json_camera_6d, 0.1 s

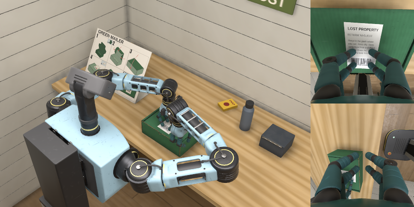R 118 159 1543, 15 63 76, -65 64 -40, 14, tips 19 -15 131, 19 15 131, -19 15 131, -19 -15 131. L 65 100 1727, 2 75 66, 74 43 -51, 27, tips 19 21 130, 19 -22 130, -19 -22 131, -19 22 131. Base. Camera 1290, 0 -76 -65
{"right": {"position": [0.118, 0.159, 1.543], "rotation": [0.744, 0.439, -0.504, -0.653, 0.641, -0.404], "gripper": 0.014, "thumb": [0.019, -0.015, 0.131], "index": [0.019, 0.015, 0.131], "middle": [-0.019, 0.015, 0.131], "ring": [-0.019, -0.015, 0.131]}, "left": {"position": [0.065, 0.100, 1.727], "rotation": [0.671, -0.496, 0.551, 0.741, 0.432, -0.514], "gripper": 0.027, "thumb": [0.019, 0.021, 0.130], "index": [0.019, -0.022, 0.130], "middle": [-0.019, -0.022, 0.131], "ring": [-0.019, 0.022, 0.131]}, "base": [0.000, 0.000, 0.000]}

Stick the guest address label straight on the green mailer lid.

{"right": {"position": [0.125, 0.163, 1.537], "rotation": [0.743, 0.434, -0.510, -0.655, 0.631, -0.417], "gripper": 0.013, "thumb": [0.019, -0.015, 0.132], "index": [0.019, 0.015, 0.131], "middle": [-0.019, 0.015, 0.131], "ring": [-0.019, -0.014, 0.131]}, "left": {"position": [0.064, 0.105, 1.731], "rotation": [0.672, -0.491, 0.555, 0.740, 0.433, -0.514], "gripper": 0.027, "thumb": [0.019, 0.022, 0.131], "index": [0.019, -0.022, 0.130], "middle": [-0.019, -0.022, 0.131], "ring": [-0.019, 0.022, 0.131]}, "base": [0.000, 0.000, 0.000]}
